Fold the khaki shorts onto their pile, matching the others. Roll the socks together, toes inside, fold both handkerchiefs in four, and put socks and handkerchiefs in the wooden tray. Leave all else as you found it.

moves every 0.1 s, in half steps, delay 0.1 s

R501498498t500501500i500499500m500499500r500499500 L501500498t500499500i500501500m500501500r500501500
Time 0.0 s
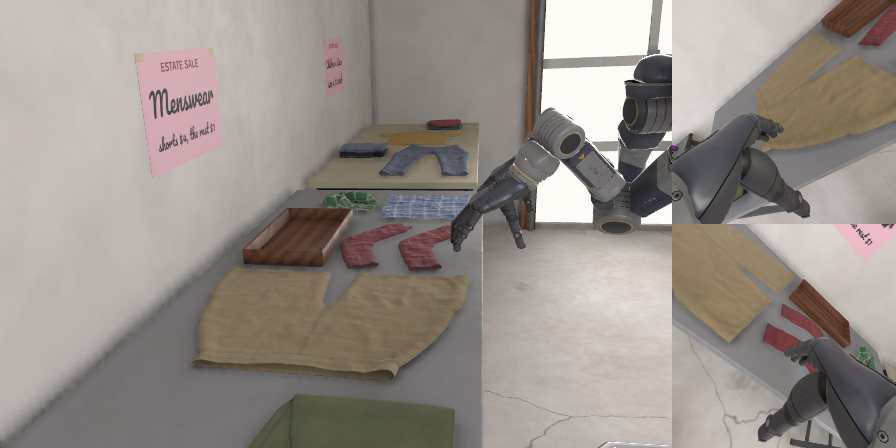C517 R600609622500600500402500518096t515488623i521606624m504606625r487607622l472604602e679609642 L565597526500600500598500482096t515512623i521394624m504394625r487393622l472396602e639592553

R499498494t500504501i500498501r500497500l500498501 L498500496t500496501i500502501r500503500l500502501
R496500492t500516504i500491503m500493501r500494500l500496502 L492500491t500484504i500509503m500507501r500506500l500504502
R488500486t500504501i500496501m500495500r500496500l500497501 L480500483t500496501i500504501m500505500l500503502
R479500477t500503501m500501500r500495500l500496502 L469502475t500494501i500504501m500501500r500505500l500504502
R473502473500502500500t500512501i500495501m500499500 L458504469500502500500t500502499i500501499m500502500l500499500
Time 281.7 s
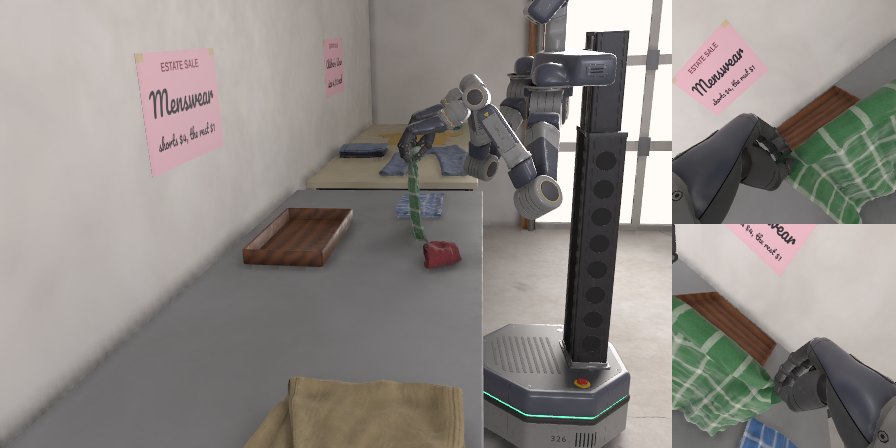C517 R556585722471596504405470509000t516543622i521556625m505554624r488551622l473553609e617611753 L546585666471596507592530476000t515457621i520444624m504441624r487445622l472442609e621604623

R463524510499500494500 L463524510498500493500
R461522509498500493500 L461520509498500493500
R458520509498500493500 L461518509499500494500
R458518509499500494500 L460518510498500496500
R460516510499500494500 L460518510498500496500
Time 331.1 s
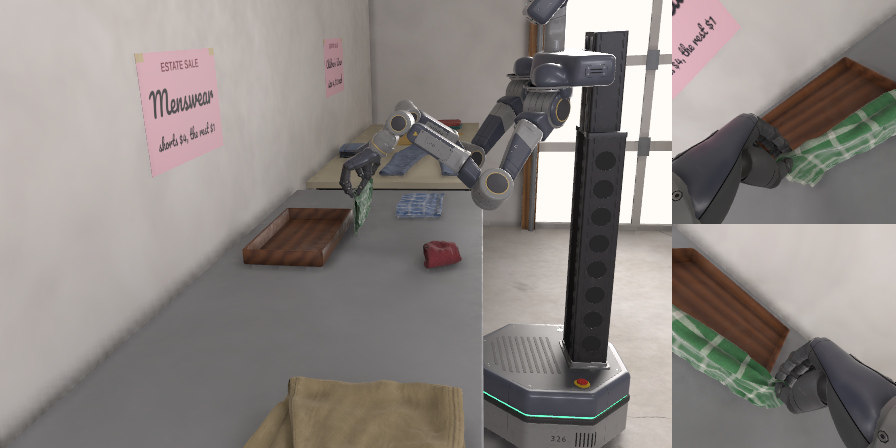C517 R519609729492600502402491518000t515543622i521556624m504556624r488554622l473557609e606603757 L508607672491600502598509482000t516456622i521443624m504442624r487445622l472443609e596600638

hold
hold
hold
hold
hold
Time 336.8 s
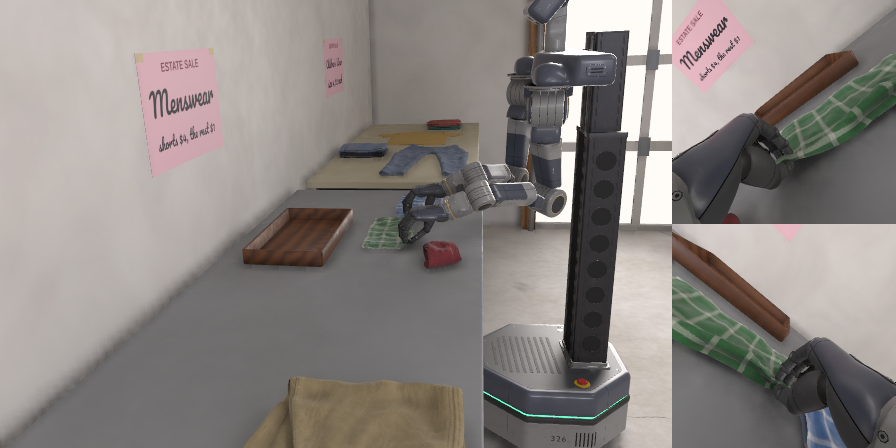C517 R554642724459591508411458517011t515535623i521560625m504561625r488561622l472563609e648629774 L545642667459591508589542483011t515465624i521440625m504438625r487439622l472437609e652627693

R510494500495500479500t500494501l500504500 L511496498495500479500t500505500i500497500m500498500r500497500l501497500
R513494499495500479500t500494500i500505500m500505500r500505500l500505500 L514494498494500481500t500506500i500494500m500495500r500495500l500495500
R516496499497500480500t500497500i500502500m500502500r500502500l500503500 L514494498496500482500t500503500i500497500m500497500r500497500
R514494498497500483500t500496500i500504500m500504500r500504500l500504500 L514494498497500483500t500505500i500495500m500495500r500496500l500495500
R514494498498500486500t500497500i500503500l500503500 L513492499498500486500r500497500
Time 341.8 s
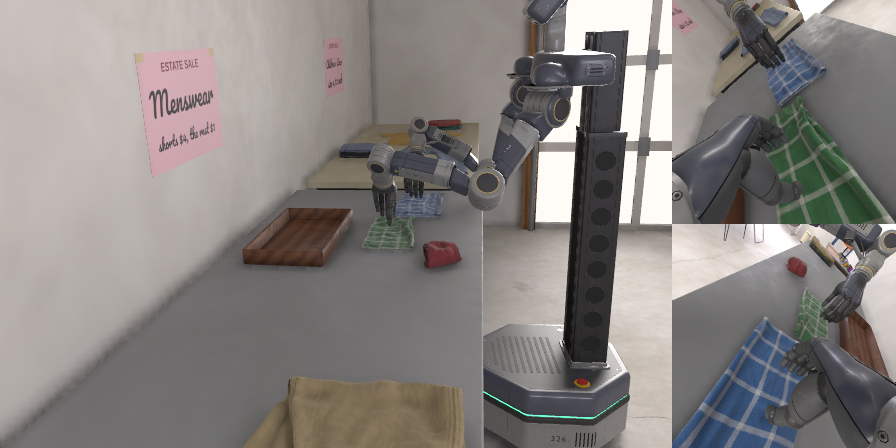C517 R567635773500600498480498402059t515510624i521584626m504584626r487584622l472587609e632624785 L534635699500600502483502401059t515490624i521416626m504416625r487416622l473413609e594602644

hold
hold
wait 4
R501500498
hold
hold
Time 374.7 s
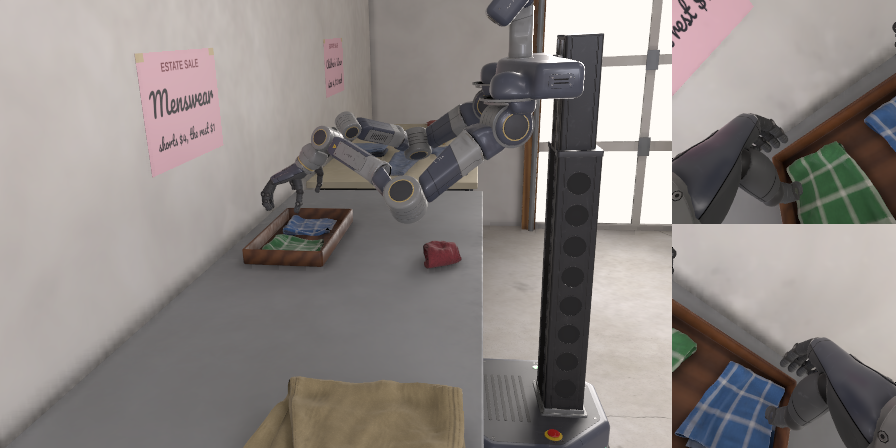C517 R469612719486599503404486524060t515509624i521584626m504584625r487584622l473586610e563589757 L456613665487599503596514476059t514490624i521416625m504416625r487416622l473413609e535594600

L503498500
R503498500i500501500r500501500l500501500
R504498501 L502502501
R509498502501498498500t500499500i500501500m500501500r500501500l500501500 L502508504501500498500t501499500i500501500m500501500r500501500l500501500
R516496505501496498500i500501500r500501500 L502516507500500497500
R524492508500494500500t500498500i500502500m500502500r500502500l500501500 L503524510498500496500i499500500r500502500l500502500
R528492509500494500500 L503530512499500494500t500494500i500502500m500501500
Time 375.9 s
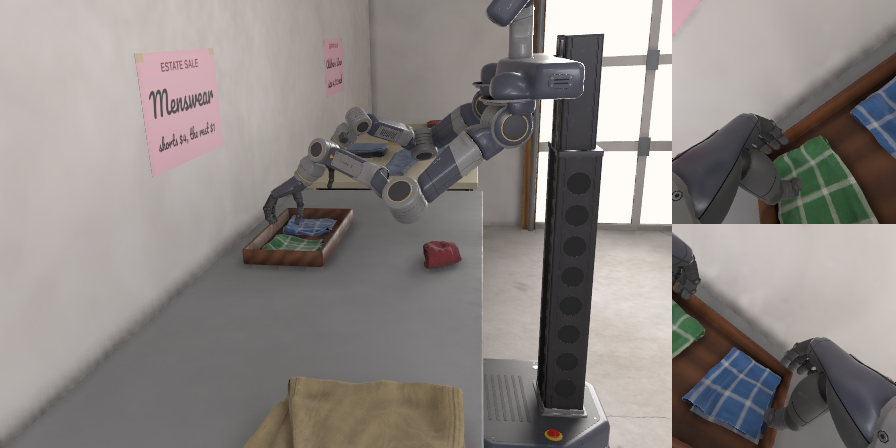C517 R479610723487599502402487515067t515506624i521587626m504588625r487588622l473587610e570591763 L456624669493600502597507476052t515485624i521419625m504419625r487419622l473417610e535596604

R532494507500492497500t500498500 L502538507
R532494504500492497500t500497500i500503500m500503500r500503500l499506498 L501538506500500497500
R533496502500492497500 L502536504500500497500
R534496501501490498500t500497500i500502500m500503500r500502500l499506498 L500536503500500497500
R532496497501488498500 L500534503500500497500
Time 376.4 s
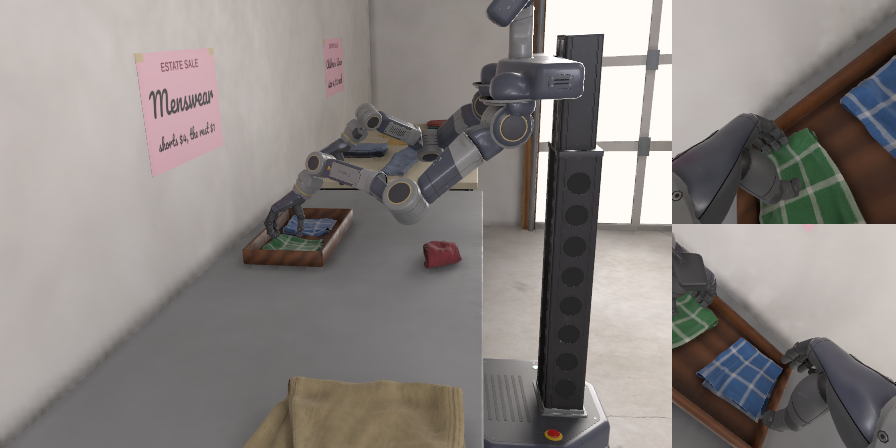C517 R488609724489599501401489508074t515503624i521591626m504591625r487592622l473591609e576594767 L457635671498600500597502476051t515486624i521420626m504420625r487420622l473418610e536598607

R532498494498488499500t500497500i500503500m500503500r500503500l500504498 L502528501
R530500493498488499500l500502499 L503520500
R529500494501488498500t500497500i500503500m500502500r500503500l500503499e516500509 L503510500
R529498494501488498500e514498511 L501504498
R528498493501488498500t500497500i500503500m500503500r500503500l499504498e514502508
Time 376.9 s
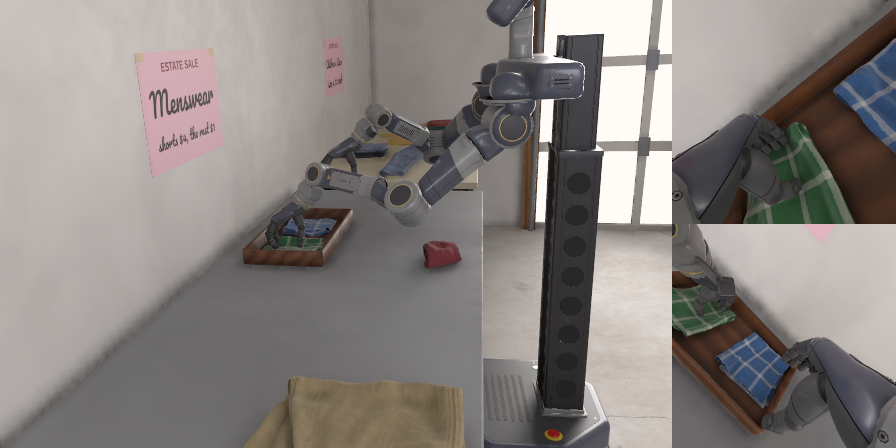C517 R497609723490600500401490495082t515498624i521595626m504595625r487596622l473596607e583596770 L456642672499600500597501476051t515486624i521420626m504420625r487420622l473418610e537599609

R528498493501488498500i500502500l500502499e515504506
R529498494500488497500t500497500i500502500m501503500r500503500l500502499e515504506
R529500494500488497500e517504507 L503492500
R529500494500488500500t500498500i500502500m500503500r501503500l500502499 L503484500
R528498493500488500500m500502500 L502470497
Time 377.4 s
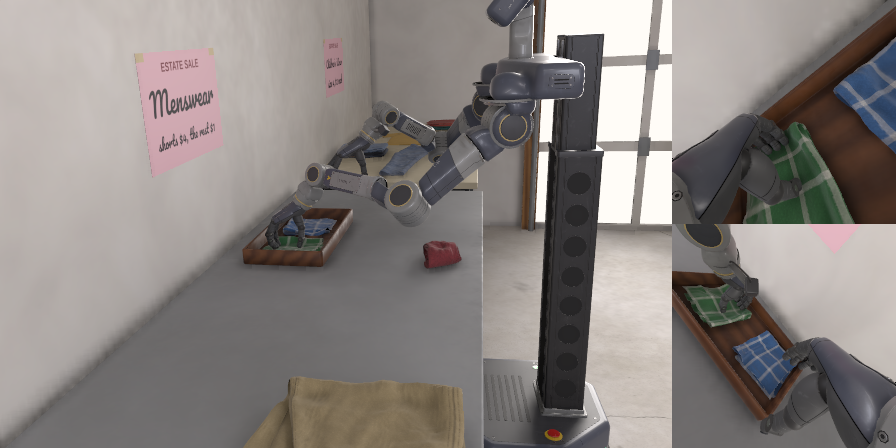C517 R504609722492600499402492485089t515495624i521599626m504599626r487599622l472599605e587597772 L457642672499600500597501476051t515486624i521420626m504421625r487420622l473418610e537599609

R526498495500488497500t500498500i500503500m500503500r500502500l500502499 L504456495500500503500
R526498495500488497500 L506444495501500506500e492486487
R529498494501488498500t500497500i500502500m500503500r500503500l500502499 L508440493501500506500e492484484
R529500494501488498500 L511440486502500507500
R526500495501488498500t500498499i500502499m500503499r500503500l500502499 L515442479501500508500
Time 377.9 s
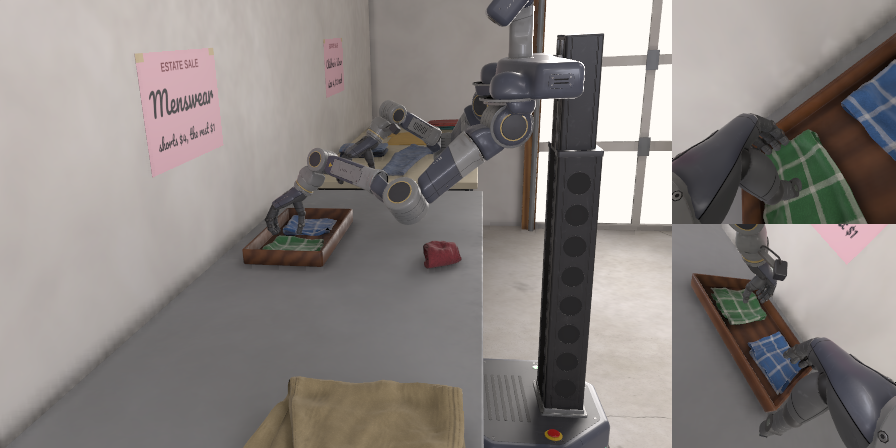C517 R512609720493600499404493473096t515491624i522602625m504602626r487603622l472602604e592598773 L457630671496600501597504476051t515486624i521420626m504421625r487420622l473418610e536597606

R526498495501488498500m500502500 L519446474501500508500
R526498495500488497500t501498500i500504499m500502500r500502500l500502499 L523450469502500507500
R525498493498488499500 L524458468502500507500
R521498495500490500500t500499500i500505498m500501500 L521468471501500506500
R514500498501494498500 L515478479500500503500
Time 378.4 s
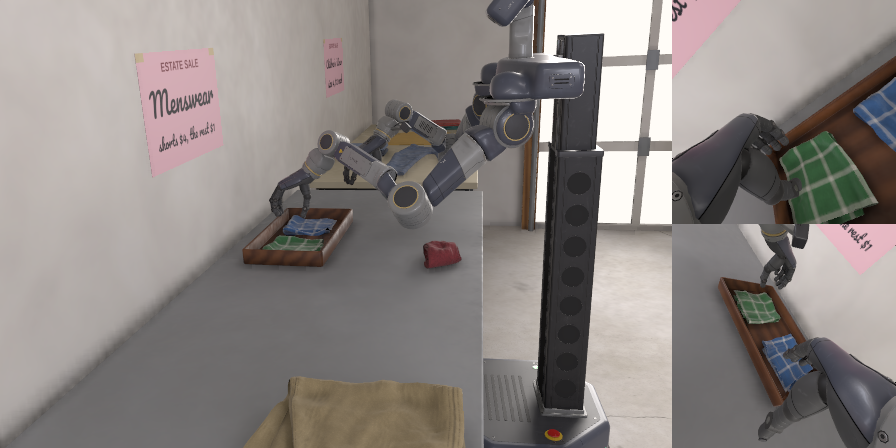C517 R519609719495600498408494462096t515488623i521603625m504606625r487606622l472604602e596599773 L462616664488599503596512477051t515486624i521420626m504421625r487420622l473418610e538598598

R510500497 L509486487500500503500
R504500498500498500500
L501498498
hold
R503498500
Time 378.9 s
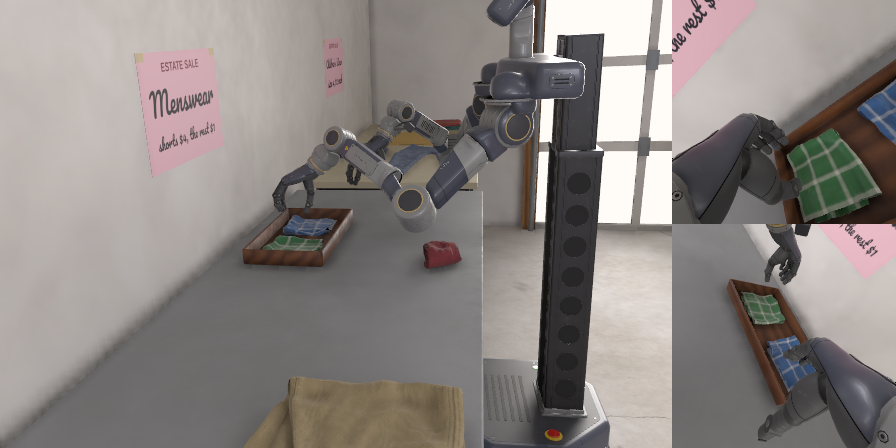C517 R520609719495600498409495459096t515488623i521602625m504606625r488607622l472604602e597600774 L464612661486599503596514477051t515486624i521420626m504421625r487420622l473418610e540599596

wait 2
R506500492500498500500 L503498492
R510500483500492500500 L502494484500498500500e501496488
R517502470500486500500 L503492470502496501500e504498481
R524504458501480498500 L504488458500496503500
R530504445501476498500e485496497 L506488448500496503500
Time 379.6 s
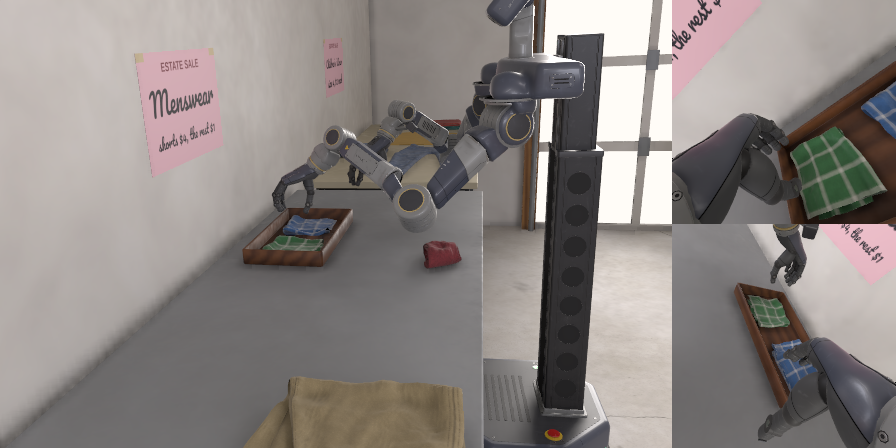C517 R522609715495600498412495454096t515488623i521602625m504606625r488607622l472604602e597600773 L464612657486599503596515478051t515486624i521420626m504421625r487420622l473418610e540599593

R534504441501474498500e482496497 L506486442500496503500
R535506439501472498500 L507486440500494503500
R533506438500470500500 L507486440500494503500
R532508439500470500500 L508486439500494503500
R532508439501472498500 L510486440500494503500
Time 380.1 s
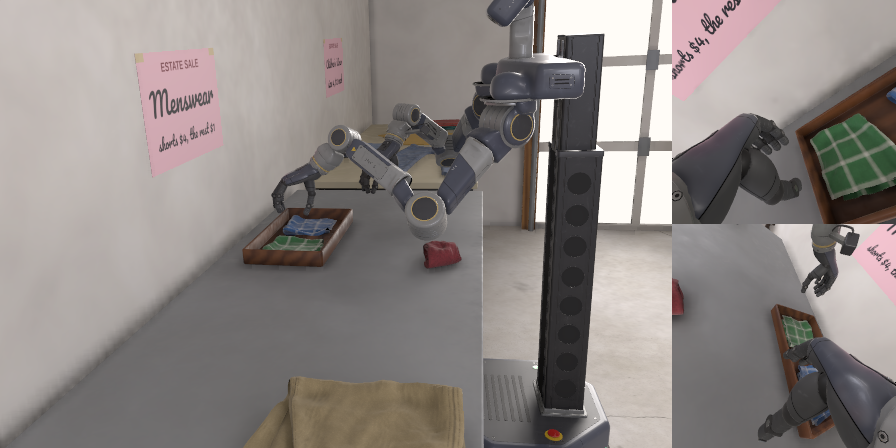C517 R531611699497600498426496432096t515488623i521602625m504606625r488607622l472604602e592600771 L465608642483598503597518483051t515486624i521420626m504421625r487420622l473418610e546601585

R533506438501472498500 L511488441500494503500
R533508438501472498500 L511490441500494503500e525506473
R531508438500472500500 L511490441500494503500e526504472
R531508438500472500500 L511490441500496503500
R531510438500472500500 L514490441500496503500
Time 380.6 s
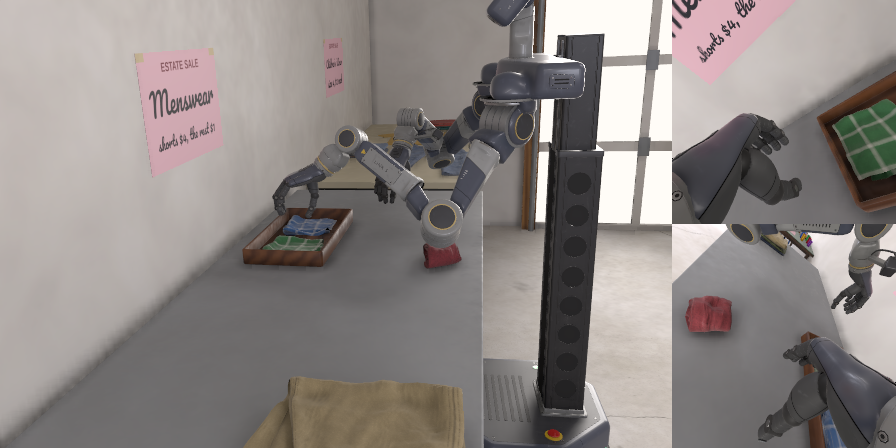C517 R540613682499600499448498415096t515488623i521602626m504606625r488607622l472604602e583600766 L467605625480598502597521489051t515486624i521420626m504421625r487420622l473418610e553604578

R531510438500472500500e459492475 L514490441499496502500
R531510438500472500500 L516490442499496502500
R530510440500474500500 L516490442500496503500
R530510440500474500500 L517490443500496503500
R530512440500472500500 L520490443499496502500
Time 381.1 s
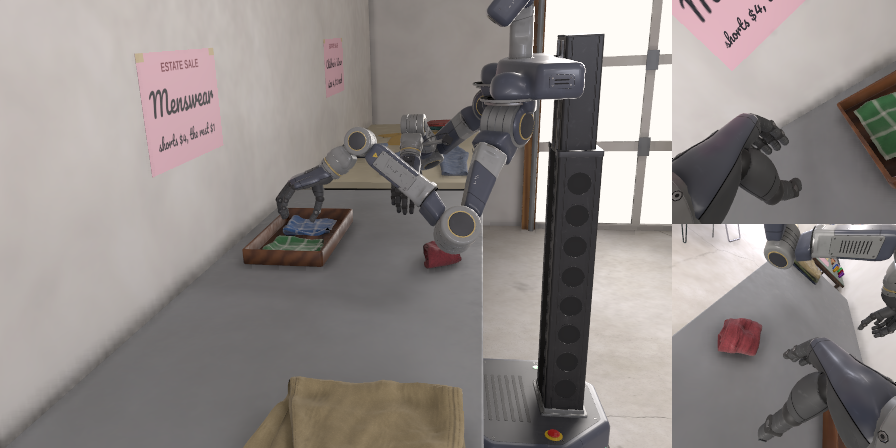C517 R548616664499600499473499404096t515488623i521602626m504606625r488607622l472604602e571598758 L471603608477597502597523492051t515486624i521420626m504421625r487420622l473418610e561606573

R531512438500472500500 L520492443499496502500e529502481
R530512440500474500500 L522492444500496503500e529502481
R528512439500474500500 L522494444502496501500
R527512440500474500500 L520494445500496500500
R525510446500476500500 L521494451499496502500
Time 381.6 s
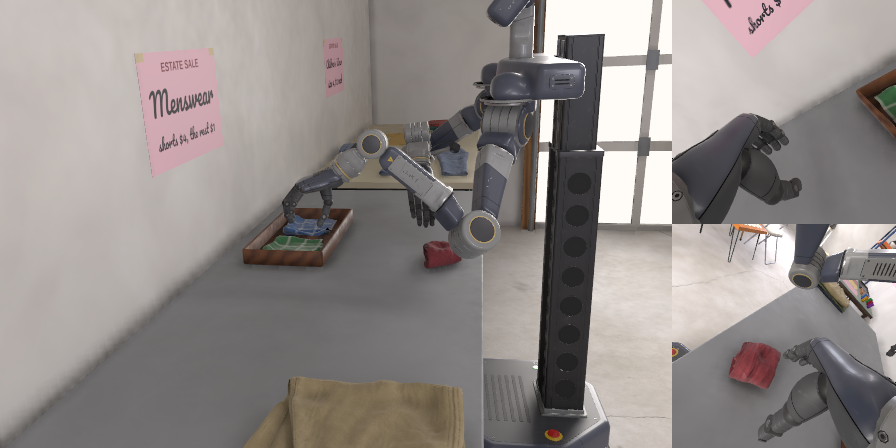C517 R556620647500600500499500400096t515488623i521602626m504606625r488607622l472604602e561597744 L476601592475597501597525496051t515486624i521420626m504421625r487420622l473418610e569608568

R522510454500480500500 L520494460500496503500
R515508469500486500500 L513494472
R510504483497492500500 L509496484
R505500494497496500500 L505498494
hold
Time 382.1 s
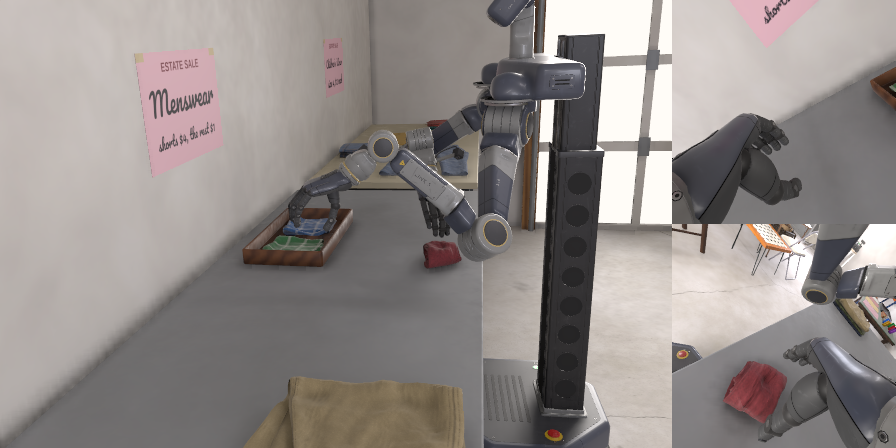C517 R560623635500600500516500401096t515488623i521602626m504606625r488607622l472604602e556596734 L479600581474597501597526499051t515486624i521420626m504421625r487420622l473418610e574609567

hold
hold
L503498502
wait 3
Rt500499500i500506498
Rt500493497i500512495m500504498r500502499
Rt500485492i500519490m500513493r500509495l499505497
Rt501480487i500521486m500519487r500513492l498512491
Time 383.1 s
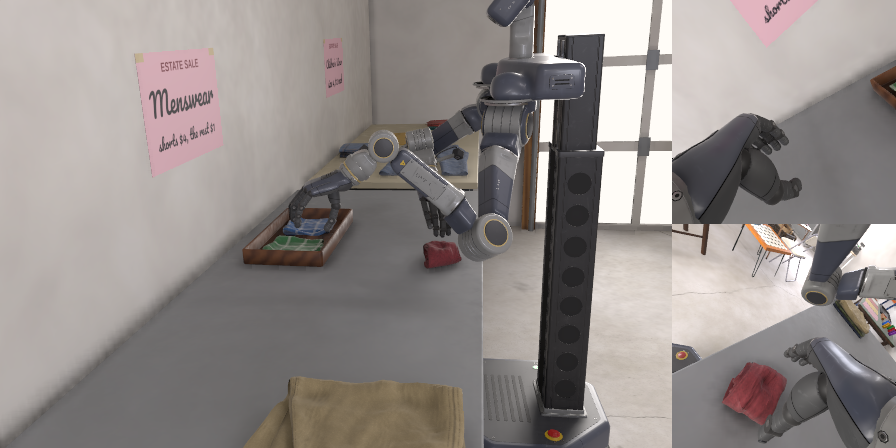C517 R560623635500600500516500401096t515483621i521609623m504609624r487608621l472605602e556596734 L480600581474597501597526499051t515486624i521420626m504421625r487420622l473418610e574609567

Rt499483487i500519485m500518486r500520485l498514488
Rt500490491i500507492l499514486
Ri500505495m500506495r500510491
Rt498499498
Rt500500499i500502498m500501499l499504496
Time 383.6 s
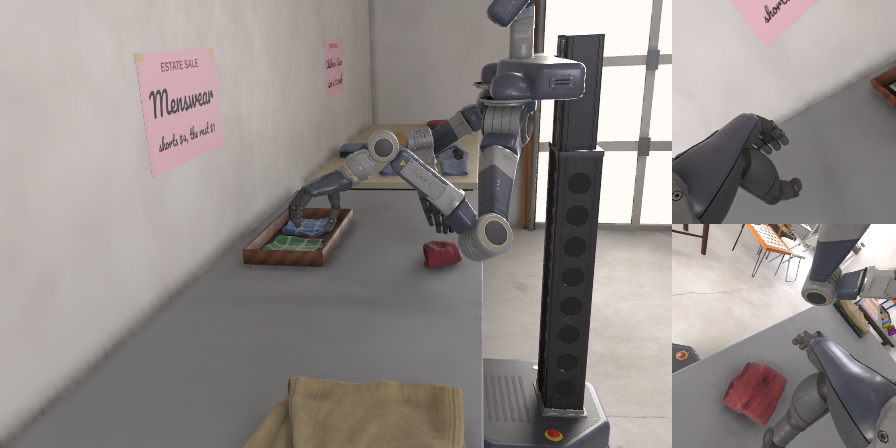C517 R560623635500600500516500401096t515464607i521629608m504630609r487630605l471621588e556596734 L480600581474597501597526499051t515486624i521420626m504421625r487420622l473418610e574609567

R503500502t501501501i500499500m500499501r500499501
R504504501t501501501m500499501r500499501
R506510499500502500500m500499500r500497503l500498502e500498503
R507518500t500503502i500497502m500499500r500497503
R509524502500502500500t500504504i500496504m500495504r500496504l501498503
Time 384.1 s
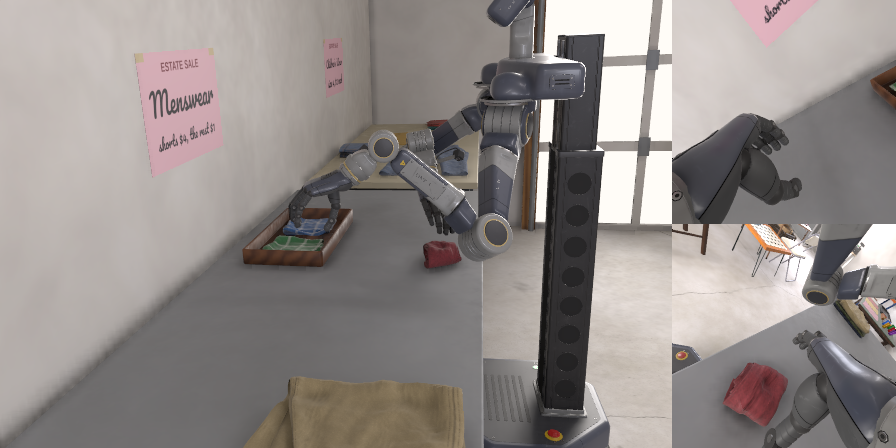C517 R561624635500600500516500401096t515465607i521629608m504629609r487629606l470624585e556596734 L480600581474597501597526499051t515486624i521420626m504421625r487420622l473418610e574609567

R511528498500504500500t500504504i500496504m500496504r500495504
R508530499t500505505i500496504m500496504r500495504l501498503
R507530500500502500500t500503502i500495504m500495504r500495504l501496504
R506530499t500502502i500494504m500495504r500495504l501495505
R504530501t500502501i500495504m500495504r500496503l501496504
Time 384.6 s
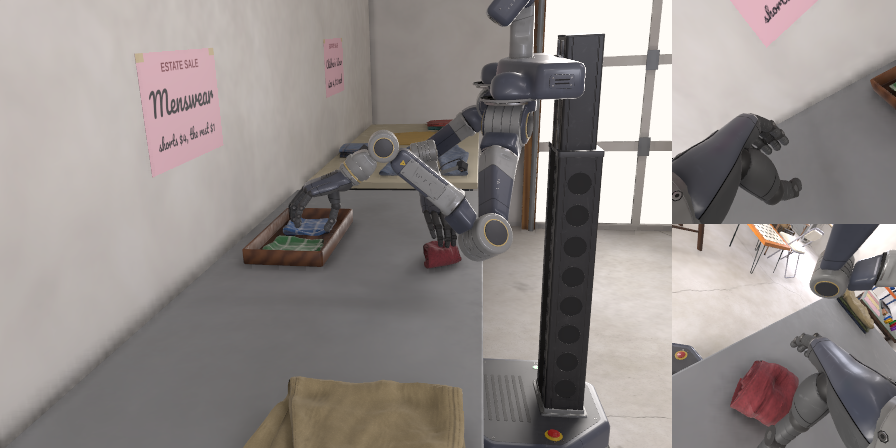C517 R563632635500600500513500401096t515471613i521622614m504624614r488622612l471619590e560600735 L480600581474597501597526499051t515486624i521420626m504421625r487420622l473418610e574609567

R504532501t500503502i500495504m500495504r500496503l500497503
R504532501i500497502m500496503
R503530502t500503502i500497502m500496503r500497502l500498502
R502526501t500504502i500498501m500498501
R502520501t500505503m500498501
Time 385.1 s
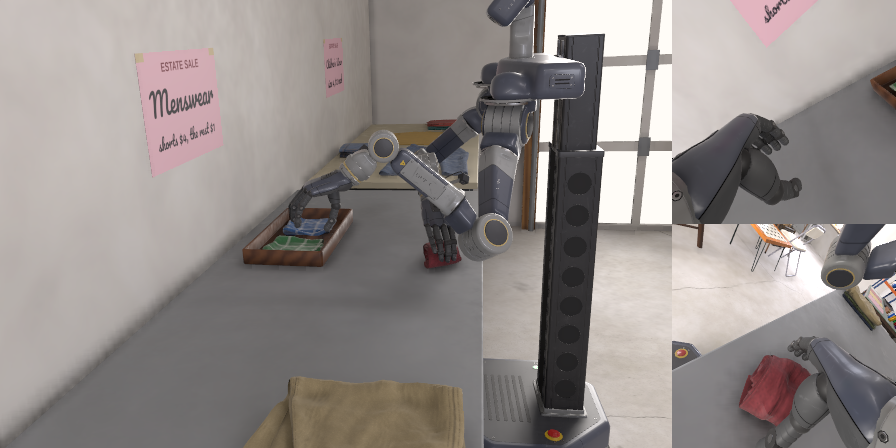C517 R563641634500600500513500401096t515475616i521616619m504616620r488616616l472613596e563604735 L480600581474597501597526499051t515486624i521420626m504421625r487420622l473418610e574609567

R503512500t500503501i500497501m500498500
R502504501t500505502i500496502m500497501
Rt500501500i501500500m500500501
R503500502t500502501i500499500m500500501
Rt500498500i500502499m500501500
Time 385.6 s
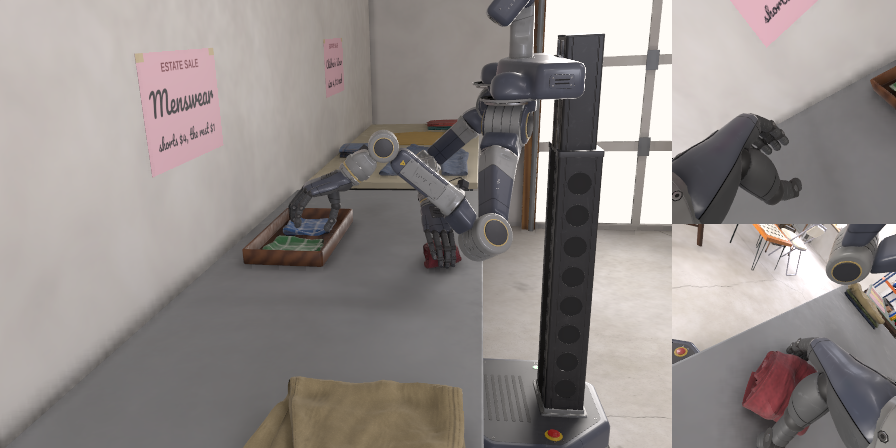C517 R563644634500600500513500401096t515481619i521612620m504614621r488615617l472613596e565606735 L480600581474597501597526499051t515486624i521420626m504421625r487420622l473418610e574609567

hold
R502498501t501500500m500499500r500497502l500497502
Rt500506502i500498501m500497501
Rt500503502i500499501m500499500r500496502l500496503
Rt500504502i500498501m500499500
Rt500508502i500496501m500498500r500498501
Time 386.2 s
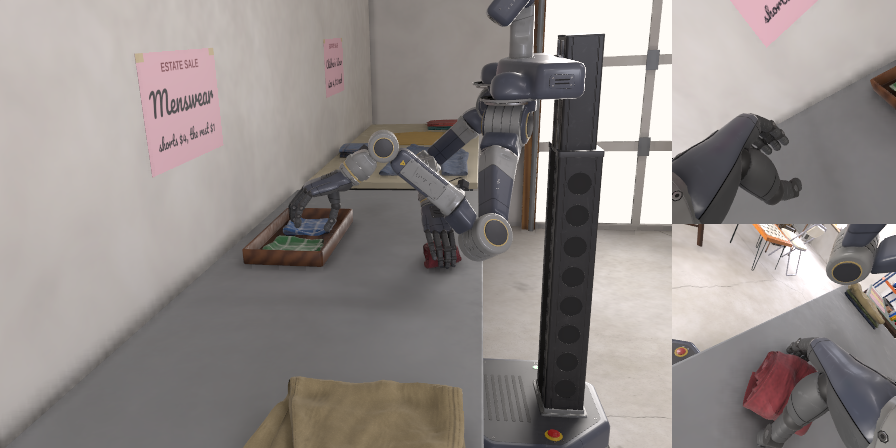C517 R563644634500600500513500401096t515483621i521612620m504612622r488611619l472609599e565606736 L480600581474597501597526499051t515486624i521420626m504421625r487420622l473418610e574609567

Rt500501500i500499501m500501500
Rt500502501i500498501m500500501
Rt500506502i500496502m500498501
Rt500498500i500499501m500497502
Rt500499499i500499500m500499500
Rt500496499i500499501m500498501r500498501l500498502
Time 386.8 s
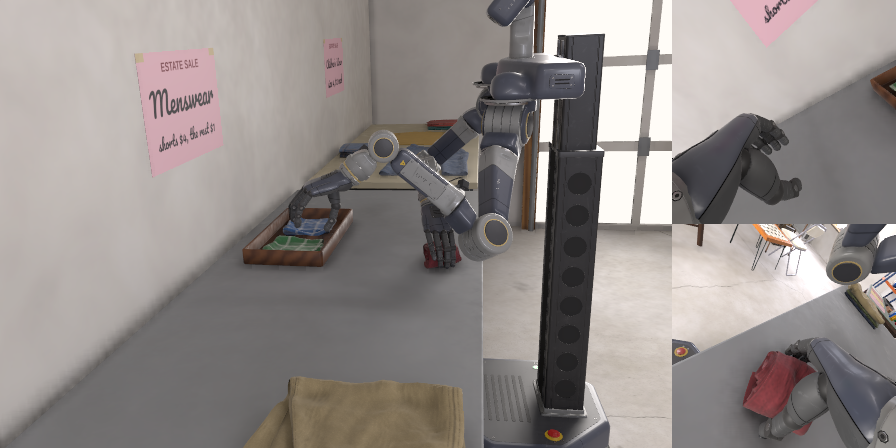C517 R563644634500600500513500401096t515490623i521608623m504610623r488610620l472608600e565606736 L480600581474597501597526499051t515486624i521420626m504421625r487420622l473418610e574609567

Rt500499500m500499500
Rt500505501i500497501
Rt500500501i500499501m500498502
Rt500501500i500498501m500501500
Rt500504501i500497501m500499500
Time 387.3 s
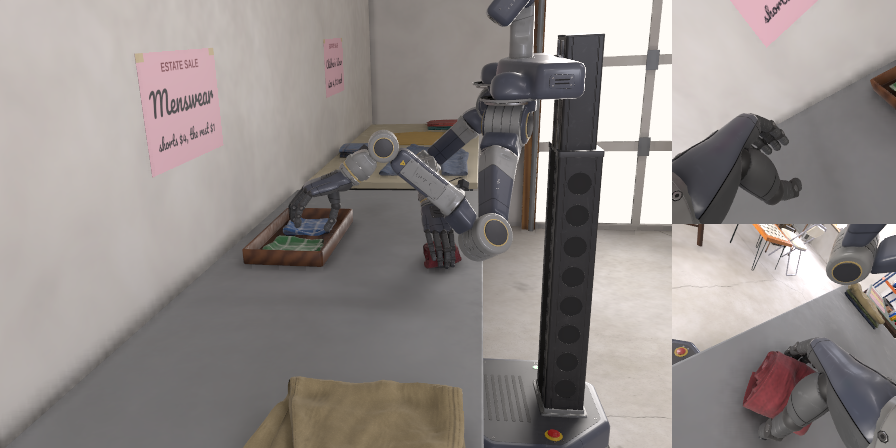C517 R563644634500600500513500401096t515490623i521605624m504608624r488608621l473604603e565606736 L480600581474597501597526499051t515486624i521420626m504421625r487420622l473418610e574609567

Rt500499500i500501500m500499500r500497501l499500500
Rt500502501i500500499m500498501
Rt500498500i500501500
Rt501500500m500501500
Rt500499500i500499501m500498501
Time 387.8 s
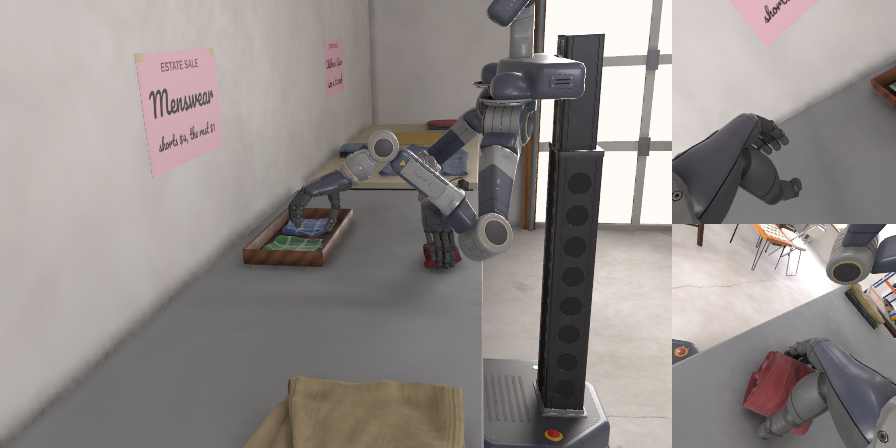C517 R563644634500600500513500401096t515490624i521605624m504607625r488605622l472602604e565606736 L480600581474597501597526499051t515486624i521420626m504421625r487420622l473418610e574609567

hold
Rt499502501i500497501m500495501r500497500l500499500
Rt500506502i500499500m500499500
Rt500512503i500497501m500499500r500496500l500499501
Rt500502501r499496500l499500500
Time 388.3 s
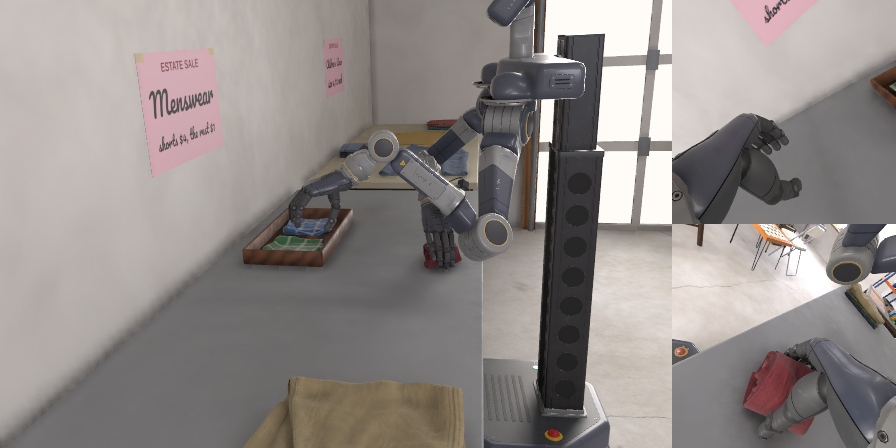C517 R563644634500600500513500401096t515491624i521602625m504603626r488603622l473599605e565606736 L480600581474597501597526499051t515486624i521420626m504421625r487420622l473418610e574609567

Rt500503501i500497501m500498500r499496500l499499500
Rt500506501i500495501m500497500r500497500
Rt500510502i500495501m500497500
Rt500508501i500496501
Rt500506500i500497500m500498500r500499500l500500501
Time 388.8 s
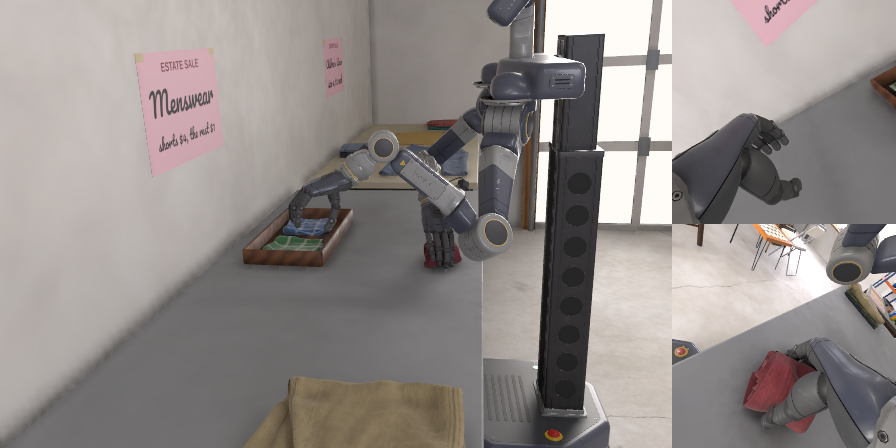C517 R563644634500600500513500401080t515503627i521596627m504601626r488598622l472597605e565606736 L480600581474597501597526499051t515486624i521420626m504421625r487420622l473418610e574609567

Rt500503500
Rt500502500i500498500m500498500r500498500l500499501
Rt500502500i500498500m500498500r500497500l500498501
hold
hold
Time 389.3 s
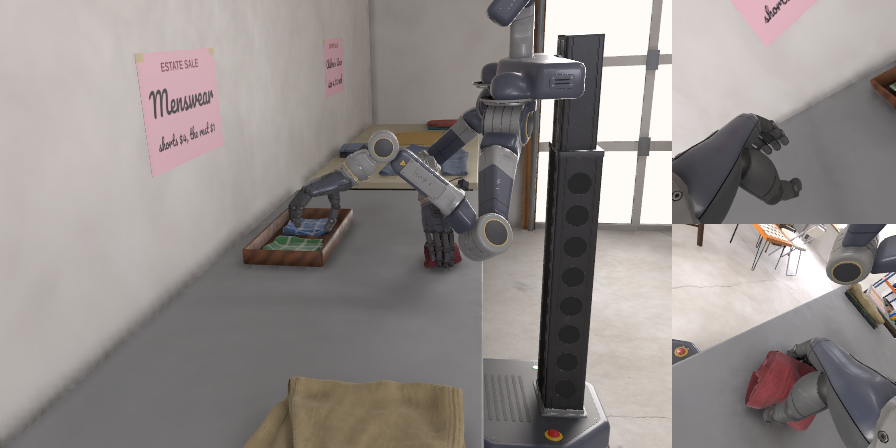C517 R563644634500600500513500401072t515508627i521592627m504598626r488595622l472596606e565606736 L480600581474597501597526499051t515486624i521420626m504421625r487420622l473418610e574609567

Rt500502499i500499500m500499500r500499500l500499500
hold
Ri500499500m500498500r500499500l500499500
Rt500502500i500498500m500497500r500497500l500498501
Rt500503500i500497500m500496500r500496500
Rt500504499i500497499l500498501
Ri500497499m500498500r500498500l500498501
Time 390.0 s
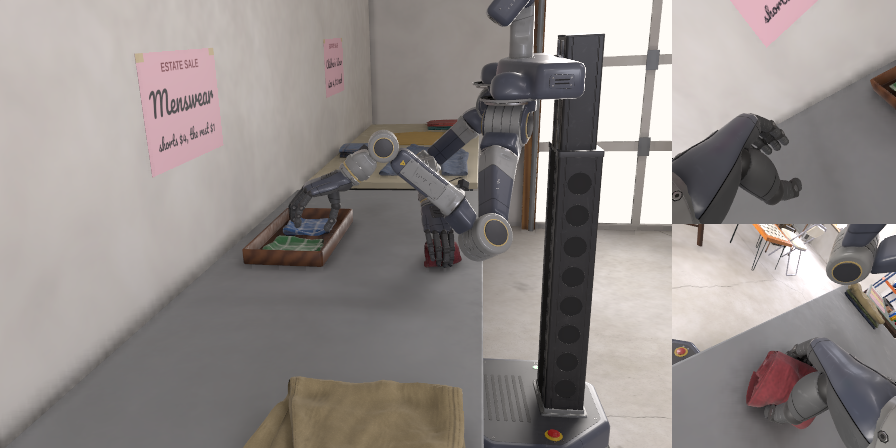C517 R563644634500600500513500401066t515511626i521589627m504594626r488592622l472594607e565606736 L480600581474597501597526499051t515486624i521420626m504421625r487420622l473418610e574609567

Rt500504499i500497499m500497500r500497500l500497501
Rt500506499i500494500m500493500r500493500l500493501
Rt500507499i500493500m500492500r500492500l500492501
Rt500508498i500492499m500492499r500492500l500493500
Rt500508499i500492499m500493499r500492500l500493500
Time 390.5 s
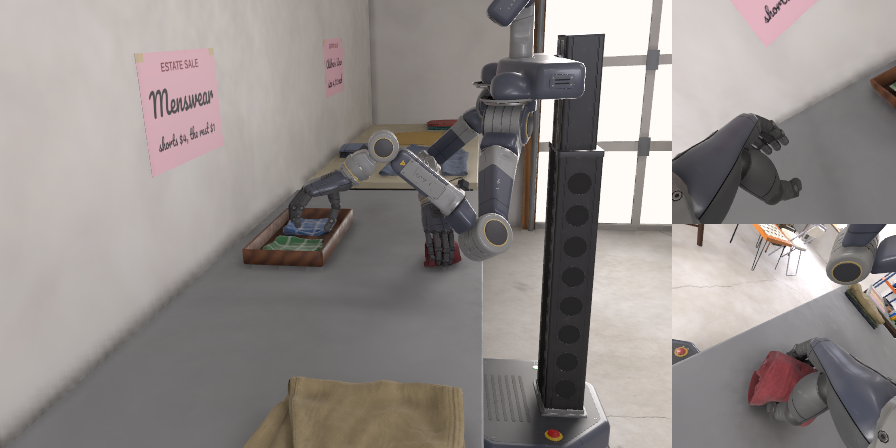C517 R563644634500600500513500401051t515518624i520582626m504587626r488585622l472586609e565606736 L480600581474597501597526499051t515486624i521420626m504421625r487420622l473418610e574609567

Rt500508499i500492499m500493500r500492500l500493500
Rt500507499i500494499m500494500r500493500l500494500
Rt500504500i500495500m500495500r500494500l500494500
Rt500501500m500496500r500495500l500495500
Rt500499500r500495500l500496500
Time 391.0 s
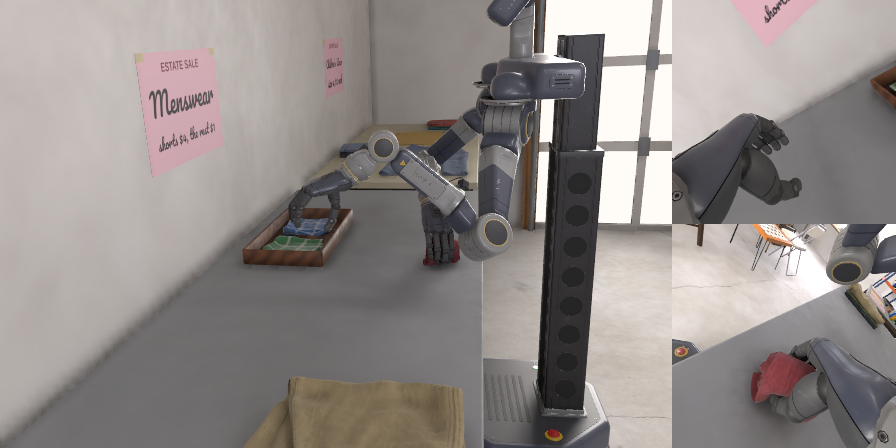C517 R563644634500600500513500401032t515527623i520572625m504576625r488574622l472575609e565606736 L480600581474597501597526499051t515486624i521420626m504421625r487420622l473418610e574609567

Rt500499500m500498500r500496500l500496500
Rt500499501r500497500
Rt500499501
Rr500498500
Rm500499500r500498500l500499500
hold
Rl500499500
hold
Rr500499500
hold
R502498501
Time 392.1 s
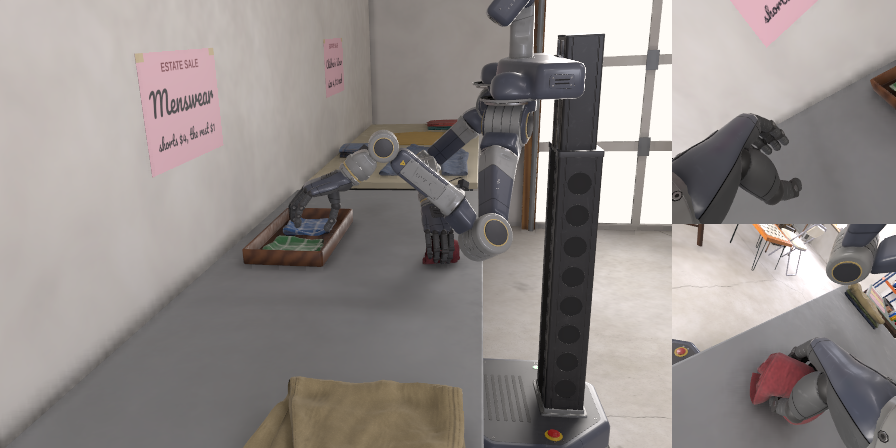C517 R563644634500600500513500401033t515524624i520571625m504572625r488567622l472569609e565606736 L480600581474597501597526499051t515486624i521420626m504421625r487420622l473418610e574609567

R502494501
R502490501
R502482501e489488502
R502476501
R500470503
